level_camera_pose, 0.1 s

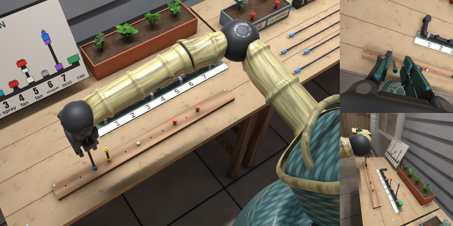R -268 993 565, -14 97 21, 83 0 55, 32. Camera 1159, 0 82 57, 100 0 0
R433748391486597521583500555032

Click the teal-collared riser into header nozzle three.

R433748392
